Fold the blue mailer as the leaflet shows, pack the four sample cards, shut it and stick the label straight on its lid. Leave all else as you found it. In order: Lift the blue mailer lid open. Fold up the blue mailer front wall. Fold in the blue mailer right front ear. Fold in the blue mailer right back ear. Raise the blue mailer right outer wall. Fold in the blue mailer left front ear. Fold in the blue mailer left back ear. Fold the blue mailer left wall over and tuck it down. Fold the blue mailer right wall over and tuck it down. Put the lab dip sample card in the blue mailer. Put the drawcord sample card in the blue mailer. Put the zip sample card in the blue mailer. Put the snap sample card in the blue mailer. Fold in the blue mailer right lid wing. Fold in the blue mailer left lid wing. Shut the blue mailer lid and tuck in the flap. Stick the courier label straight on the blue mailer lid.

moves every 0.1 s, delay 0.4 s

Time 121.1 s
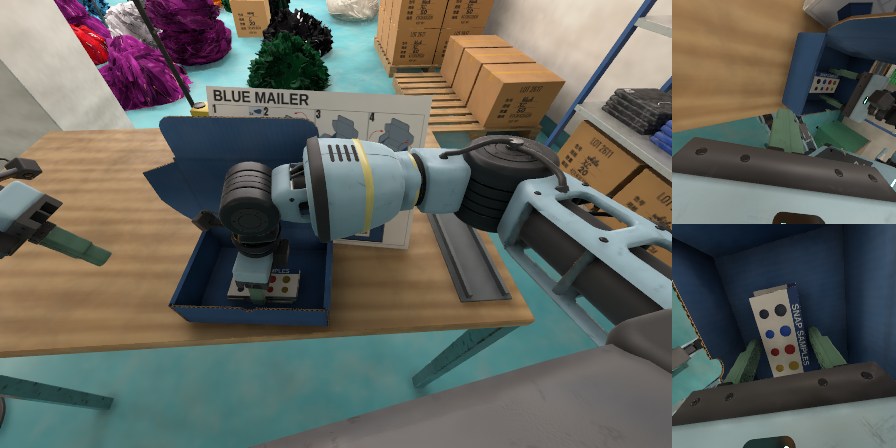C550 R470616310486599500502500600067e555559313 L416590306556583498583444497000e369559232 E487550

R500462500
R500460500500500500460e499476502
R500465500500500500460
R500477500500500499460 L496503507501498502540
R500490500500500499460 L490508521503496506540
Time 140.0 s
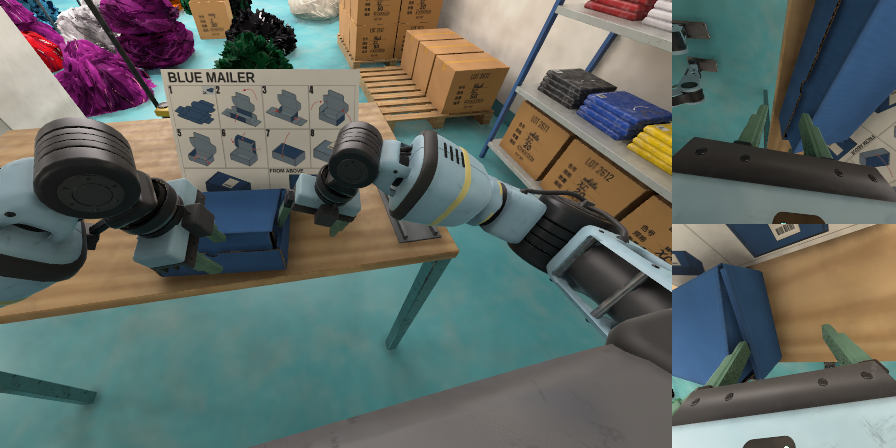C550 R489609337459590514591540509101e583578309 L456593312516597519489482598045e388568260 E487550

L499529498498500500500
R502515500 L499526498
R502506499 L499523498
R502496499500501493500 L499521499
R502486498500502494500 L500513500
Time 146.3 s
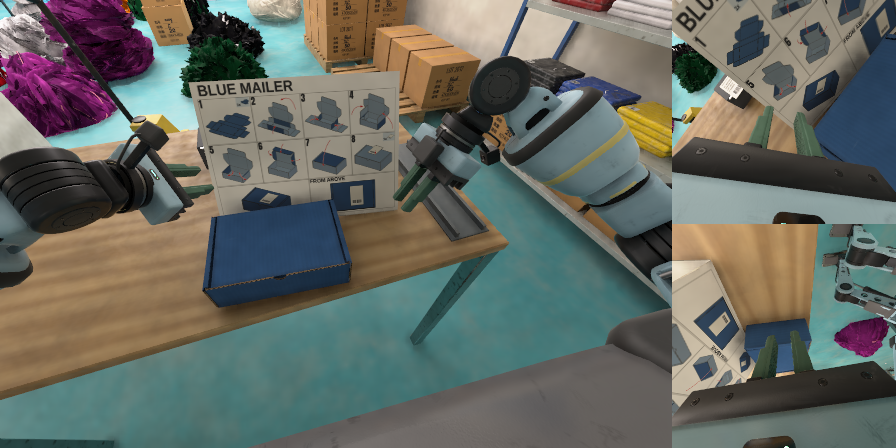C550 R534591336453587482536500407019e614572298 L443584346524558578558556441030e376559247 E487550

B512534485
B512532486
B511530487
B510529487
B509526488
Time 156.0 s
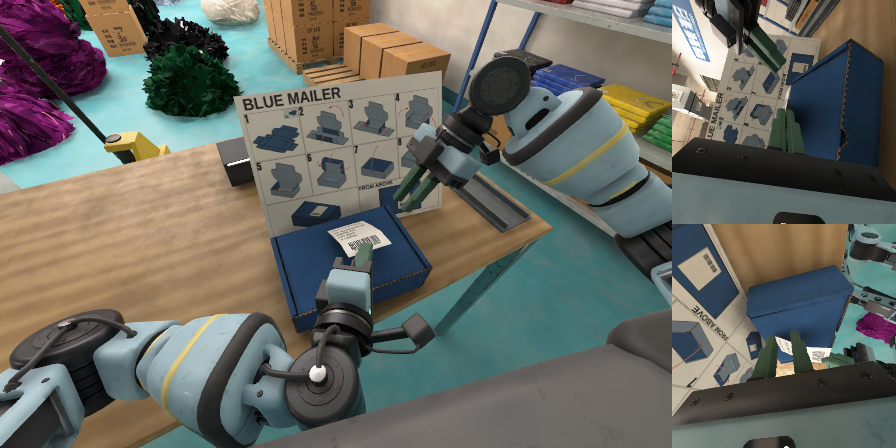C550 R534591336453587482536500407019e614572298 L517591311527521594509597476000e427593270 E487550

R458510484499500503500 L501513497
R460511485 L500509498
R467511488499500502500
R480513492
R491517496
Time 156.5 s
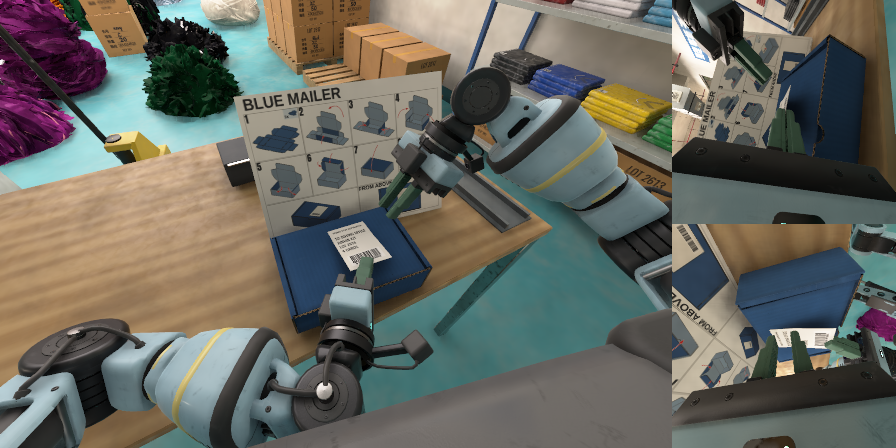C550 R525593333452586482536500407019e609574300 L518598309527521594509597476000e427596268 E487550

R497517499
R499516500
R500510500
hold
hold
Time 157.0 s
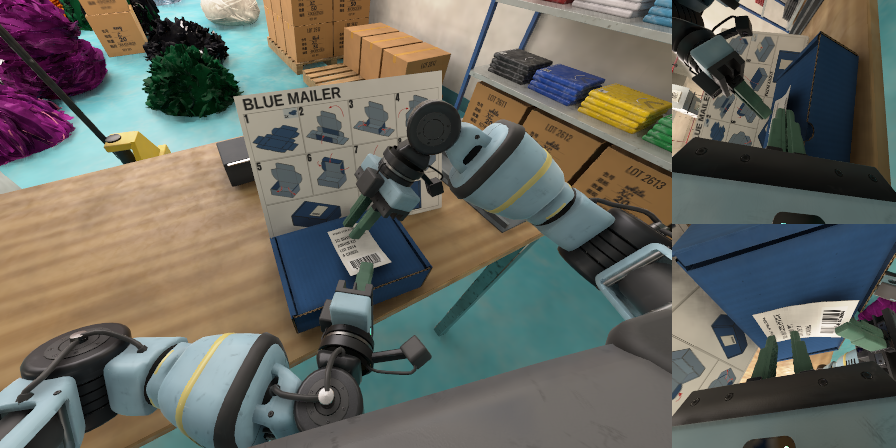C550 R510600327450584480536500407019e601580301 L518600309527521594509597476000e427597267 E487550

L500498500500500500512
L500496500
hold
L501499498
L504498489
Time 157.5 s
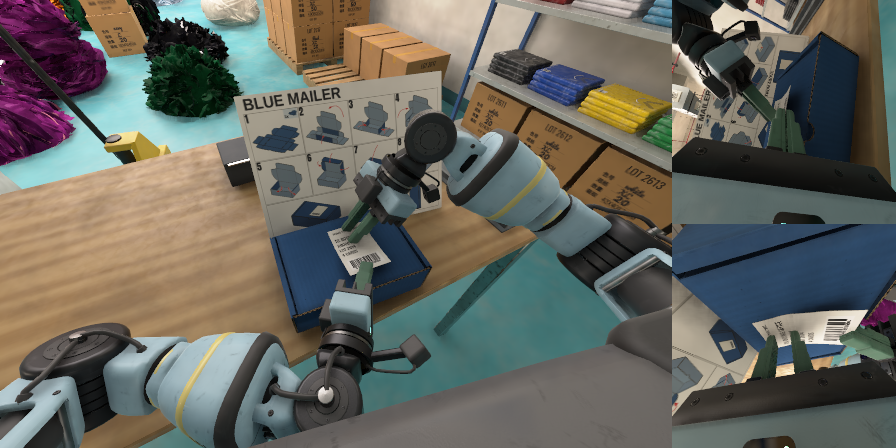C550 R510603327449584481536501407020e601582301 L518600309527521594509597476000e427597267 E487550

R500506499 L505494480500500500540
R502499496 L493483479500499500540
R504490490 L477475486500497500540e491494503
R508487479 L467472502500492500539e488489505
R512492470500500500500 L464474517500487501500e490489505
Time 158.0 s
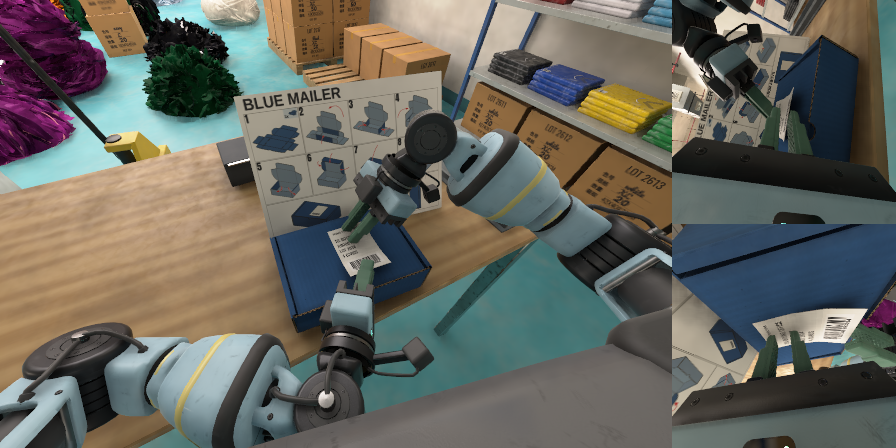C550 R510603327449584481536501407019e601582301 L519599307527521594509597476012e428597267 E487550

R511501473 L469479521500487501500e494490504
R507508481 L478485517500490500500e497493504
R503513490 L488493510500494500500e499496502
R502515496
R501510499
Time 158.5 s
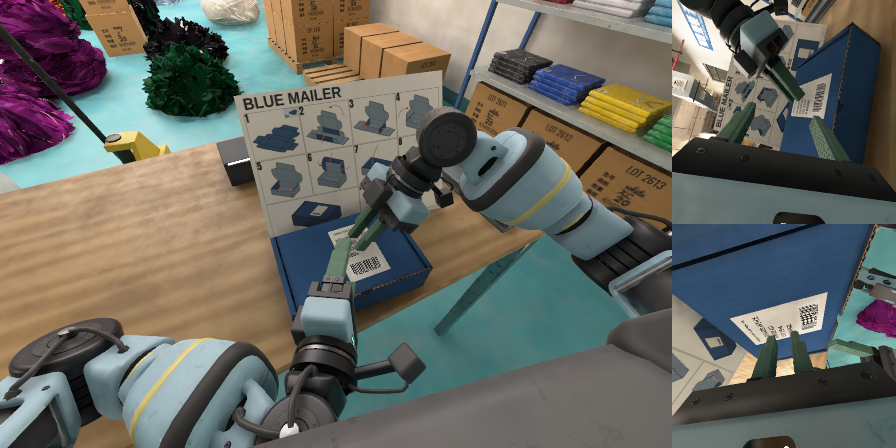C550 R514599319449584481536500407019e607581298 L507586304516521596511597477080e425594268 E487550

R500505500 L500500500
R501496500
R503485503499500499540
R510476515500500499540
R520476528501500498540
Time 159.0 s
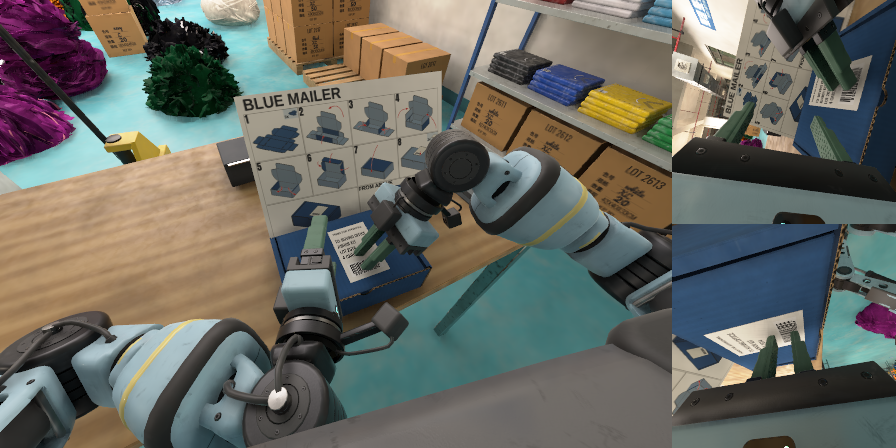C550 R515603314448583481536501407020e611583295 L501583308507521597513597478080e424593269 E487550

R526478537501500497540
R528479540501500497526
R524483533
R517488524501500499500
R509494513
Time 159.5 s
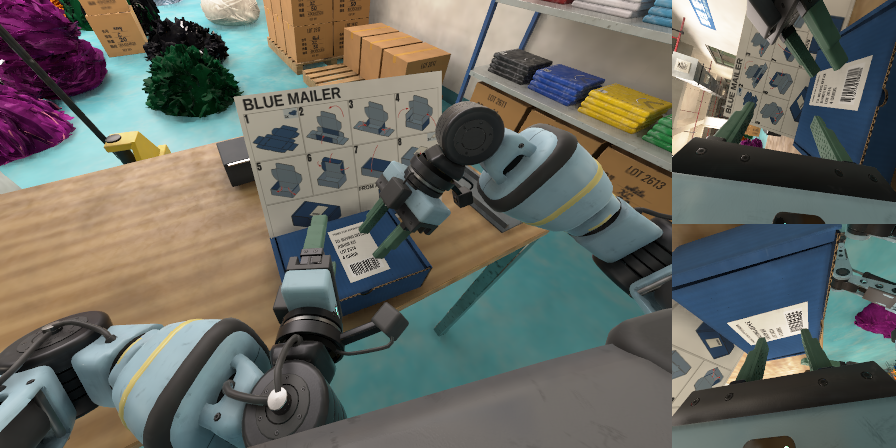C550 R520595320450585481536500407053e611578297 L501582308507521597513597478080e424592269 E487550

R503498504500500499500
hold
hold
hold
R500498500 L500498500e502506495
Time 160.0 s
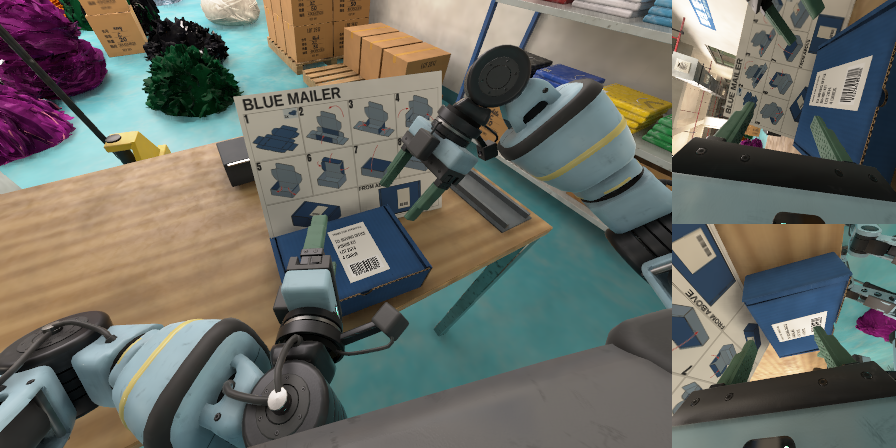C550 R531587335453586482536500407079e611572300 L501582308507521597513597478080e424592269 E487550

R500491500501500500500e498494500 L500491500e505514484
R499482500e496489499 L500482500501500500500e508514476
R499475500e494484499 L500475500e511510473
R500473500500500500500e494482499 L500474500e513505475
R500476500e495482498 L500477499e511499478
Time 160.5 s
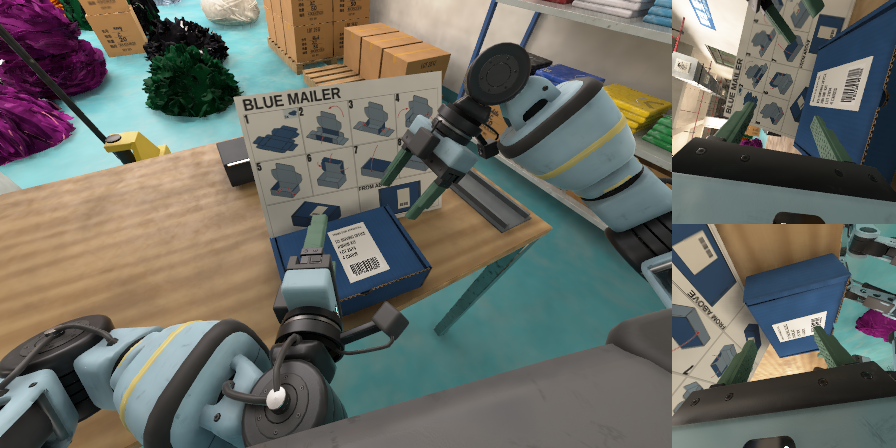C550 R531587335453587482536500407079e611572300 L501582308507521597513597478080e424594269 E487550

R500479500e496482497 L500480499e508495479
R500481500e496482496 L500480500e509494478
R500483500e495483495 L500482500e511496474
R500490500e496486493 L500489500e509497469
R500499500499500500500e496495495 L500498500499500500500e509503472
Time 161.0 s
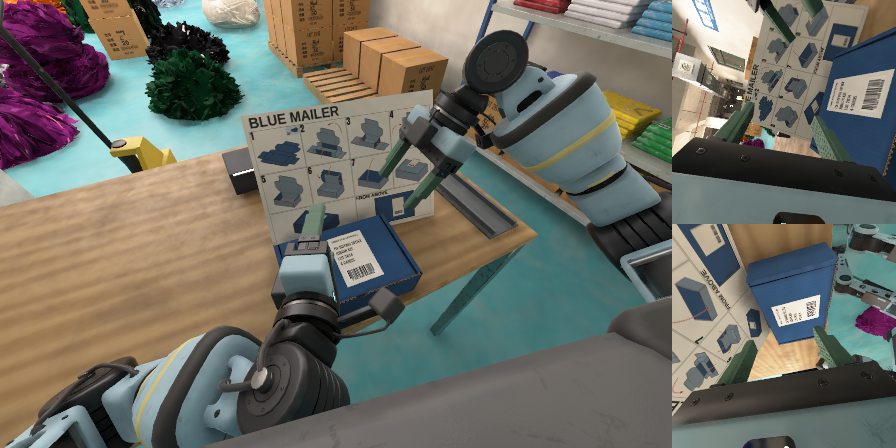C550 R530585339453587483536501407079e607575303 L500580312507521598513597479080e429609260 E487550

L500503500e506506484
hold
L500498500
hold
hold
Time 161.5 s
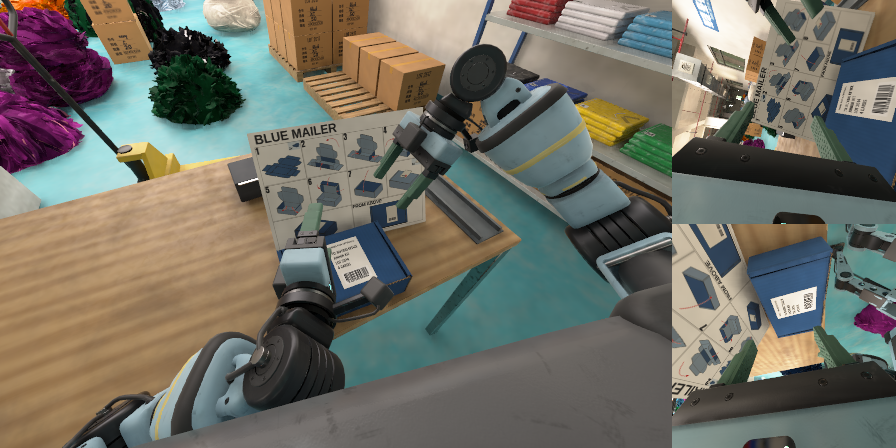C550 R529590344453586482536500407079e604578305 L499586317507522597513597478080e433618250 E487550

hold
hold
hold
hold
hold
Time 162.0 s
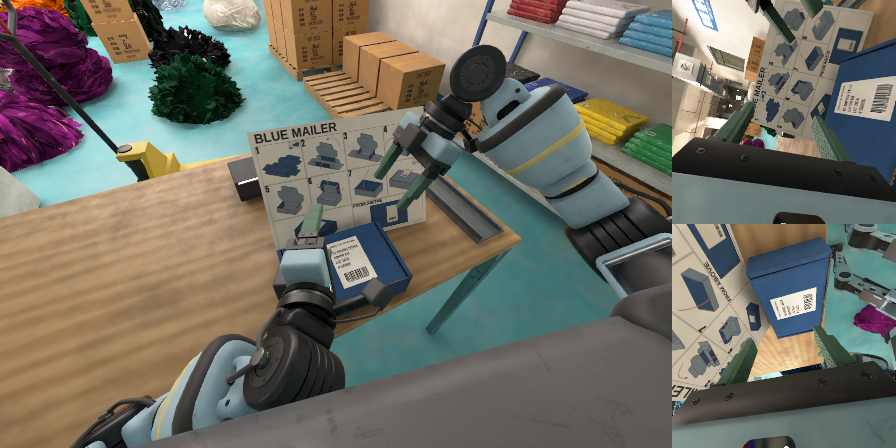C550 R529590343453586482536500407079e604578305 L499585317507521597513597478080e434619249 E487550

hold
hold
hold
hold
hold
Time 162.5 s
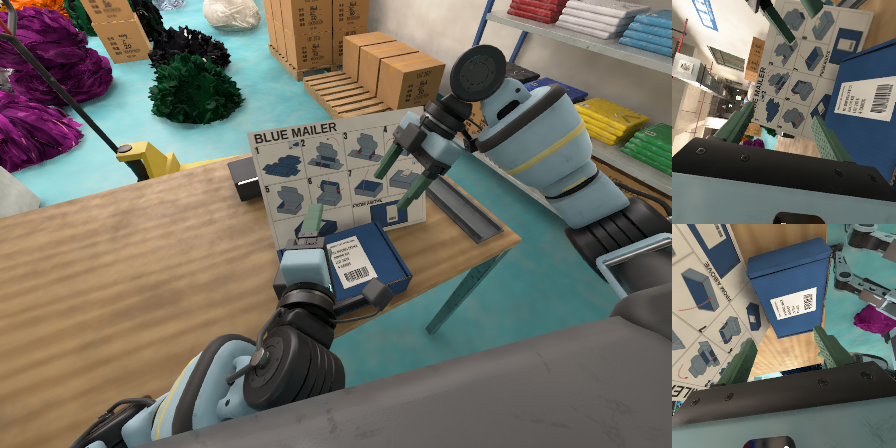C550 R529590343453586482536500407079e604578305 L499585317507521597513597478080e434619249 E487550

done
